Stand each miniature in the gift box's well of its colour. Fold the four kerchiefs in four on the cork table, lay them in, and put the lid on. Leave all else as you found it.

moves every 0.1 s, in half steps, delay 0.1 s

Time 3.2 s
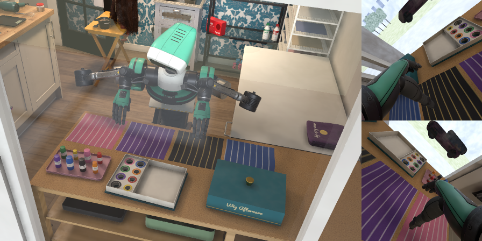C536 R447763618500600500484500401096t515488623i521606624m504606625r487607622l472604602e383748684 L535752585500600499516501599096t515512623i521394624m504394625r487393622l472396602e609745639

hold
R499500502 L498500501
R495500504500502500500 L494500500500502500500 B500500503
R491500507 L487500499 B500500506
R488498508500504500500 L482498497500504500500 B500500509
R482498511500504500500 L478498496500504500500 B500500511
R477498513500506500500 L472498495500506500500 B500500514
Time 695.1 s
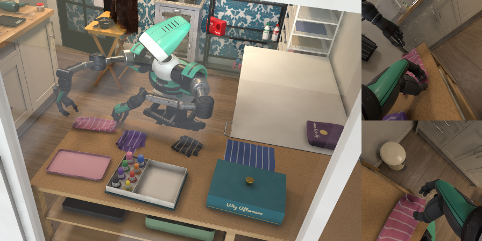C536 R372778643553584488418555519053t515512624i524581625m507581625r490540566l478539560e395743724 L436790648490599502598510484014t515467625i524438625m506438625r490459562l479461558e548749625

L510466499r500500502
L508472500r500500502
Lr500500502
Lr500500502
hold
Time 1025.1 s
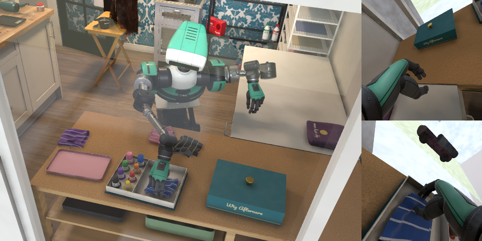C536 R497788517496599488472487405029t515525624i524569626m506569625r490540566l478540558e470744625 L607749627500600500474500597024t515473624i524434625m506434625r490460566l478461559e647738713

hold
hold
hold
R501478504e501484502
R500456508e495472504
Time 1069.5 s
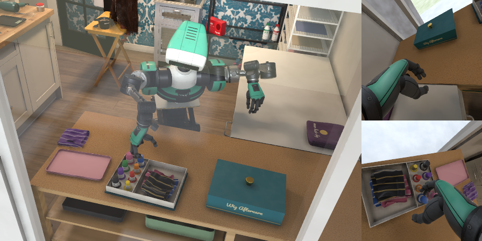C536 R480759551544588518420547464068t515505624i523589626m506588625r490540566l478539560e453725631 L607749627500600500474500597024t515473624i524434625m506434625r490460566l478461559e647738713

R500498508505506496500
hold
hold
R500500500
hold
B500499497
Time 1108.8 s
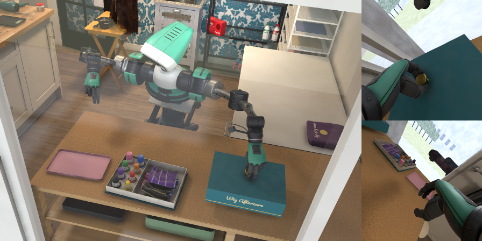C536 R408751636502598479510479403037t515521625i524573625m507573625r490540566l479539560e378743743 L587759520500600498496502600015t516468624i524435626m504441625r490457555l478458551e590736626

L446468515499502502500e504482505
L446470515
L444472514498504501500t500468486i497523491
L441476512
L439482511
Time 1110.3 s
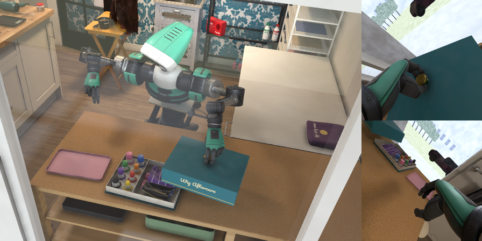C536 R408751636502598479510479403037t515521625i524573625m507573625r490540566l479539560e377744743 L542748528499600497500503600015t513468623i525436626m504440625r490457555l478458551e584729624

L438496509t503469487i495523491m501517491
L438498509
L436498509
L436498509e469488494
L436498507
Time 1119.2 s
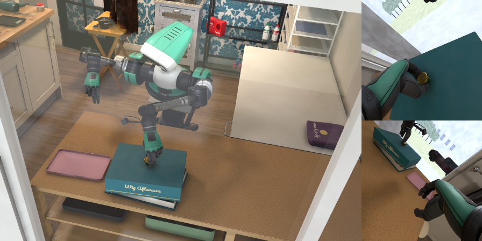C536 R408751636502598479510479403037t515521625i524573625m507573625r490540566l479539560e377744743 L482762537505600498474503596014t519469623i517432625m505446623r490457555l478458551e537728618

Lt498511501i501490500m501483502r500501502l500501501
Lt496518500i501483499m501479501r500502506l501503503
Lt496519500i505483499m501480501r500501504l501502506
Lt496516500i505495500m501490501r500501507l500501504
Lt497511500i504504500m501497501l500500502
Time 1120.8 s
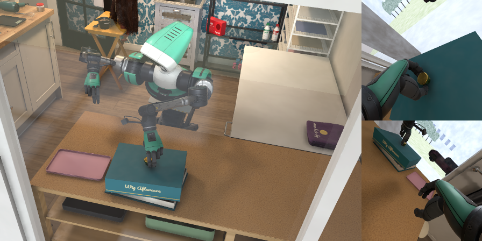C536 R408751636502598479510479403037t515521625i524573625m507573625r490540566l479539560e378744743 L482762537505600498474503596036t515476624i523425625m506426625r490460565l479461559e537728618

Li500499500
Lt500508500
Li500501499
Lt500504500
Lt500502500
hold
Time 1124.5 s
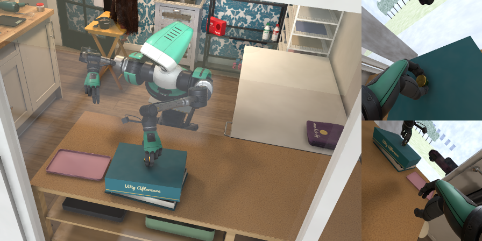C536 R408751636502598479510479403037t515521625i524573625m507573625r490540566l479539560e378744743 L480762536500600499478501598021t515473624i523436625m506437625r491460561l479460555e537729618

Lm500505498r500499497l500499498
L501498502i500504499l500499498
Lt500492498l500499498
L501496502500502500500t500491498m499506498r499499499
L501496502500504500500l500499499
L501496502500504500500r499499499
L502496501500506500500t500490498i499505499r500499499
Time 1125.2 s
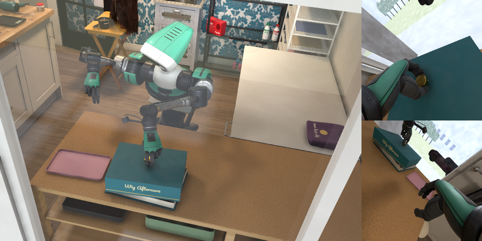C536 R408751636502598479510479403037t515521625i524573625m507573625r490540566l479539560e378744743 L480761536500600499479501598021t515473624i524436625m506438625r490459557l478459551e538729618

L501496502500506500500r500498499
L501494502498506501500m500506498
L501494502498506501500
L502494501500506500500t501490498
L502496501500506500500
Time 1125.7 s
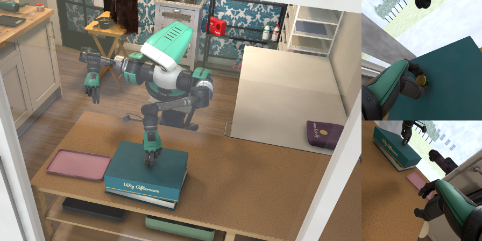C536 R408751636502598479510479403037t515521625i524573625m507573625r490540566l479539560e378744743 L480761536500600498484502599020t515472624i524436625m506438625r490457556l478458551e540729618

L501496502501506502500
L501496502501506502500
L501496502500506500500
L501496502500506500500
hold
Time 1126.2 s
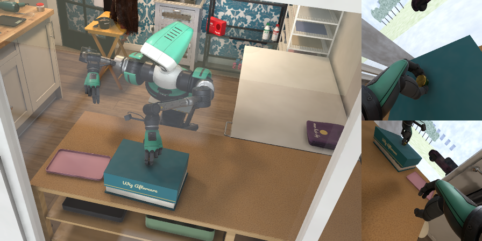C536 R408751636502598479510479403037t515521625i524573625m507573625r490540566l479539560e378744743 L480760536500600499489501599020t515472624i524436625m506438625r490457556l478458551e542729617

L502496501500502500500
L501496502500502500500
hold
hold
hold
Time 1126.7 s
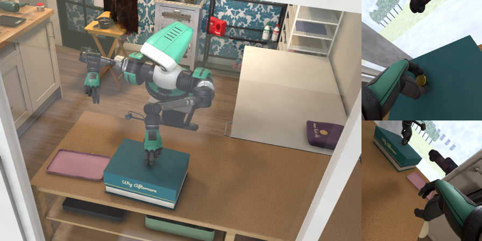C536 R408751636502598479510479403037t515521625i524573625m507573625r490540566l479539560e378744743 L480760536500600499491501600020t515472624i524436625m506438625r490457556l478458551e542729617

hold
L500494500
L500490500
L501486502
L501482502498500499500
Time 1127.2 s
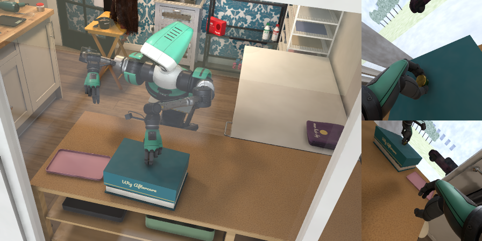C536 R408751636502598479510479403037t515521625i524573625m507573625r490540566l479539560e378744743 L480759536500600499491501600020t515472624i524436625m506438625r490457556l478458551e542728617

L501476502
L500472500499502498500e489486505
L500470500499502498500e486486508
L500470500e486482510
L500472500e485490506
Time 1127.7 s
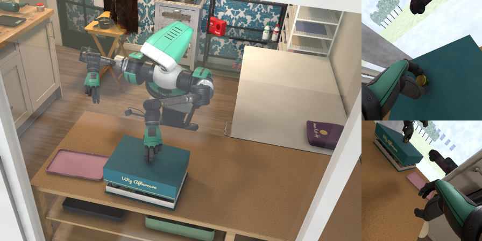C536 R408751636502598479510479403037t515521625i524573625m507573625r490540566l479539560e378743743 L480754536501600498492502600020t515472624i524436625m506438625r490457556l478458551e540726619

L500470500499500498500
L501474502
L501478502498500499500
L500484500
L500488500t500490498
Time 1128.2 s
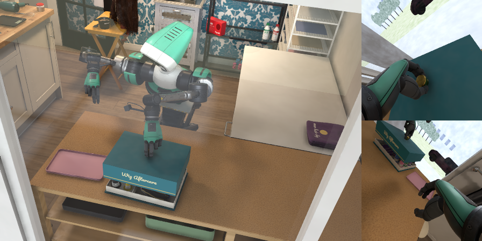C536 R408751636502598479510479403037t515521625i524573625m507573625r490540566l479539560e378743743 L480748536502600497492503600020t515472624i524436625m506438625r490457556l478458551e537724620

hold
hold
hold
L501500502
L501502502
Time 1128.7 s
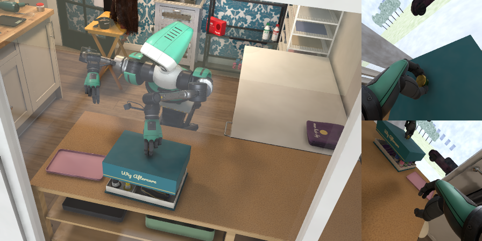C536 R408751636502598479510479403037t515521625i524573625m507573625r490540566l479539560e378743743 L480747536502600497492503600020t515472624i524436625m506438625r490457556l478458551e536723620

L501508502
L500512500
L500516500
L501518502499500498500
L501520502
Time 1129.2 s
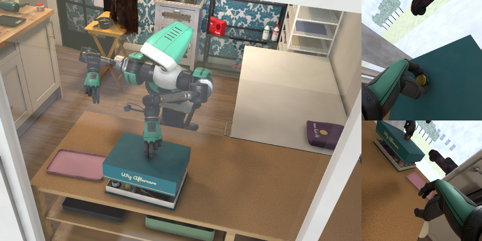C536 R408751636502598479510479403037t515521625i524573625m507573625r490540566l479539560e378743743 L480749536502600497492503600020t515472624i524436625m506438625r490457556l478458551e537724620

L502522501
L502524499
L501524502
L501522502502500499500
L501520502
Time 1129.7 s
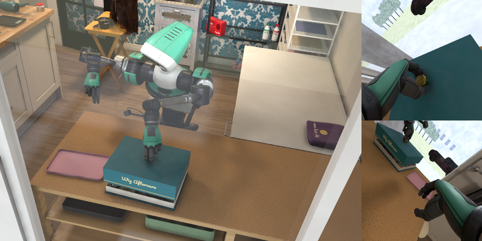C536 R408751636502598479510479403037t515521625i524573625m507573625r490540566l479539560e378744743 L480755536503600497492504600020t515472624i524436625m506438625r490457556l478458551e540727618

L501518502
L501514502
L500510500
L500506500
hold
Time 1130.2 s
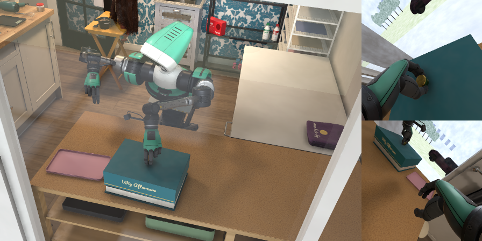C536 R408751636502598479510479403037t515521625i524573625m507573625r490540566l479539560e378743743 L480760536503600497493503600020t515472624i524436625m506438625r490457556l478458551e541728617

hold
hold
hold
hold
L502500499
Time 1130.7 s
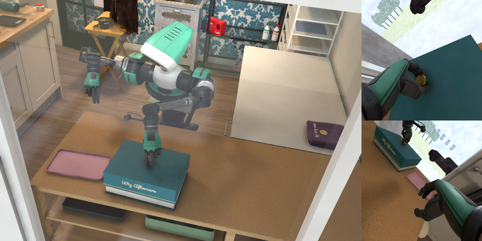C536 R408751636502598479510479403037t515521625i524573625m507573625r490540566l479539560e378743743 L480761536503600497492503600020t515472624i524436625m506438625r490457556l478458551e541729617

hold
L501502502499500498500
L501500502
L501502502
L500502500
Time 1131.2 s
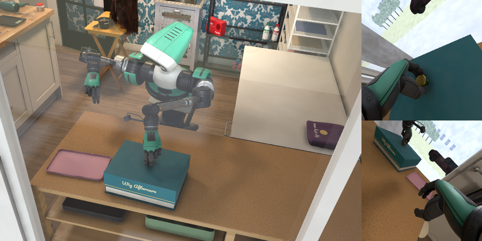C536 R408751636502598479510479403037t515521625i524573625m507573625r490540566l479539560e378743743 L480761536504600497492503600020t515472624i524436625m506438625r490457556l478458551e541729617

L500504500
L501504502e502494501
L501506502
L501504502
hold
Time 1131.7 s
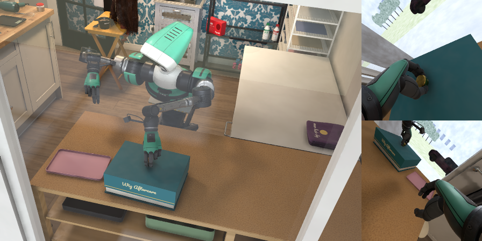C536 R408751636502598479510479403037t515521625i524573625m507573625r490540566l479539560e378744743 L480763536504600497492503600020t515472624i524436625m506438625r490457556l478458551e542728617

hold
hold
L500500500
hold
L500502500
L501504502
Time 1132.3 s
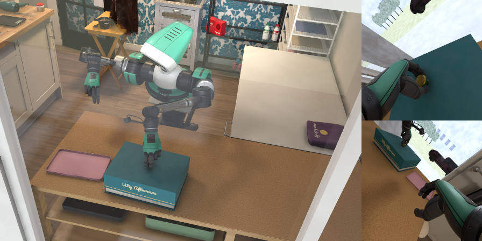C536 R408751636502598479510479403037t515521625i524573625m507573625r490540566l479539560e378744743 L480764536504600497492503600020t515472624i524436625m506438625r490457556l478458551e542729617

L501508502
L501508502
L500510500498498501500
L500510500
L501512502
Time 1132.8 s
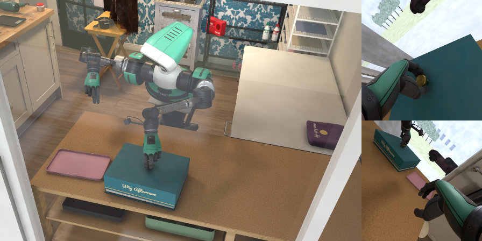C536 R408751636502598479510479403037t515521625i524573625m507573625r490540566l479539560e378744743 L480766536504600497492503600020t515472624i524436625m506438625r490457556l478458551e543730617

L501510502
L501510502
L498508501
L500508500
L500506500
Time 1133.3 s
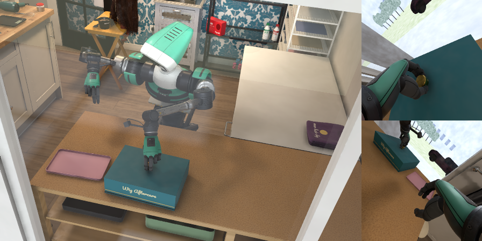C536 R408751636502598479510479403037t515521625i524573625m507573625r490540566l479539560e378744743 L480769536504600496492504600020t515472624i524436625m506438625r490457556l478458551e543731616

L501506502
hold
hold
L500506500
L501508502
L501510502
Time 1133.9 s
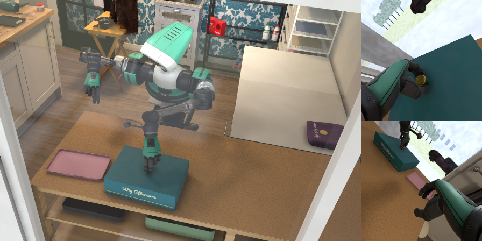C536 R408751636502598479510479403037t515521625i524573625m507573625r490540566l479539560e378744743 L480770536504600496492504600019t515471624i524436625m506438625r490457556l478458551e544731616

L500512500
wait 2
L500506500
L500502500
L500498500
L501496502
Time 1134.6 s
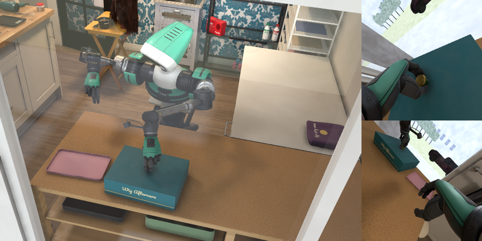C536 R408751636502598479510479403037t515521625i524573625m507573625r490540566l479539560e377744743 L480770536504600496492504600019t515471624i524436625m506438625r490457556l478458551e543731616

L501494502
hold
hold
L500498500
hold
Lt501495499i500502500m500504499
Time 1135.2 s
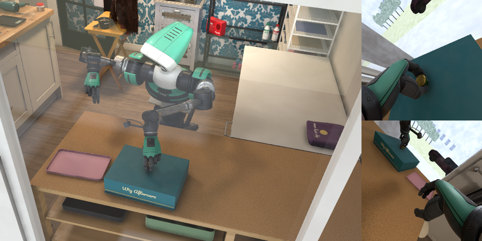C536 R408751636502598479510479403037t515521625i524573625m507573625r490540566l479539560e378744743 L480769536504600496492504600019t515471624i524436625m506438625r490457556l478458551e543731616

Lt500499500i500501500m500501500
Lt500501500i500499500m500499500
Lt500501500i500498500m500498500
Lt500502500i500498500m500498500
Lt500502500i500497500m500497500
Lt500509500i500492500m500490500r500502503l500502502
Lt500513500i500486500m500485500r500503504l500501503
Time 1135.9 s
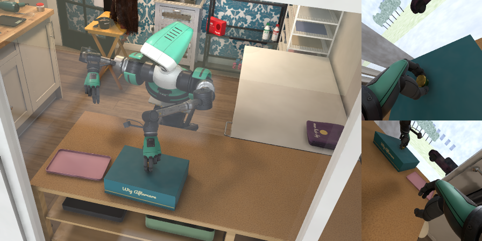C536 R408751636502598479510479403037t515521625i524573625m507573625r490540566l479539560e378744743 L480769536504600496492504600026t515475624i524433625m506435625r490457556l478458551e543731616

Lt500516500i500484500m500483500r500502507l501502506
Lt500510500l500500504
Lr500501503l500500502
Lr500500502l500500502
Lr500500502
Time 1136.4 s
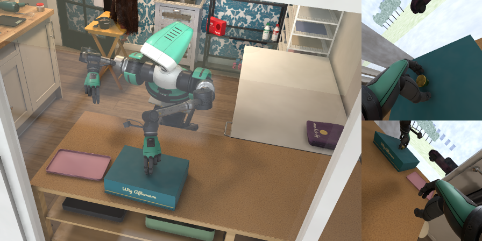C536 R408751636502598479510479403037t515521625i524573625m507573625r490540566l479539560e378744743 L480769536504600496492504600061t515491624i524415625m506415625r490460563l478460557e543731616

Lr500500502
Ll501500501
Lr500500501
Ll500501501
Ll500501501
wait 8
Rt500495500i500505500m500505500 L501482502t500505500i500495500m500494500
Rt500489500i500511500m500511500 L501462502t500511500i500489500m500489500
Rt500484500i500515500m500516500 L503438503t500516500i500485500m500484500
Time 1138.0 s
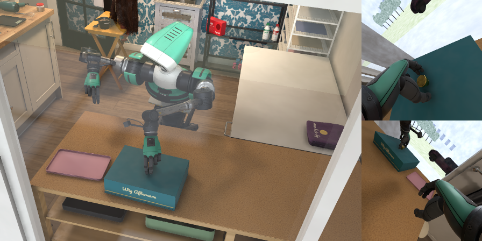C536 R408751636502598479510479403042t515518625i524576625m507575626r490540566l479539560e378744743 L480767536504600496492504600067t515494625i524412625m506412626r490460566l479461560e543731616

Rt500483500i500517500m500517500 L508432508t500516499i500487500m500484500
Rt500482500i500517500m500517500 L525438524501504502500e534464509
Rt500483498i500513500m500517499 L542454538501510502500i500495499
Rt500488498i500508500 L555472549501514502500t500501500
Ri500506499 L557484555501514502500
